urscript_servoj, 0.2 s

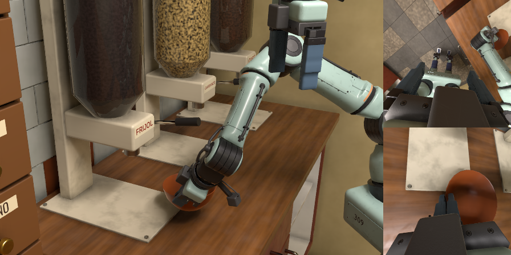R joints 13 43 25 99 -91 72 92, 473 -280 867, 23 -61 -76, -55 -72 41, 7. L joints -56 37 -36 37 0 115 24, 363 -5 1252, 0 0 -100, 0 -100 0, 94. Torso joints 324. Camera 772 663 1467, -30 -87 -38, -95 32 1
servoj([0.2254, 0.7424, 0.4312, 1.7316, -1.5931, 1.2557, 1.6047]) # right
rq_move(237) # right
servoj([-0.9762, 0.6406, -0.6256, 0.6452, -0.0004, 2.0103, 0.4227]) # left
rq_move(0) # left
set_torso([0.324])

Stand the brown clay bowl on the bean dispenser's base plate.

servoj([0.2510, 0.7996, 0.4256, 1.5642, -1.6664, 1.1172, 1.3345]) # right
rq_move(255) # right
servoj([-0.9748, 0.6424, -0.6251, 0.6417, 0.0005, 2.0125, 0.4224]) # left
